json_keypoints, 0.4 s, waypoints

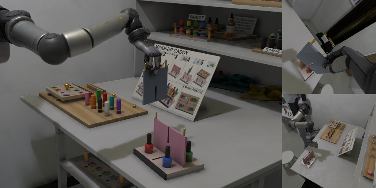R 212 -614 1036, -1 -4 -100, -29 -96 4, 1, tips 12 31 104, 20 44 105, 4 45 105, -9 36 47. Base. Camera -838 -1145 1327, 84 46 -30, 48 -88 2
{"arm": {"points": [213.2, -609.8, 1156.2, 215.0, -604.4, 1035.8, 208.9, -624.2, 1036.6], "thumb": [12.2, 30.8, 104.0], "index": [20.5, 43.7, 105.3], "middle": [4.5, 44.7, 104.6], "ring": [-9.0, 35.8, 46.8]}, "base": [0.0, 0.0, 0.000]}

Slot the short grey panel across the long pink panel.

{"arm": {"points": [150.3, -689.0, 1137.1, 152.3, -684.7, 1016.8, 142.3, -701.9, 1017.7], "thumb": [14.7, 49.7, 96.0], "index": [17.9, 33.7, 100.5], "middle": [4.2, 36.1, 99.9], "ring": [-9.1, 35.8, 46.6]}, "base": [0.0, -0.1, 0.000]}
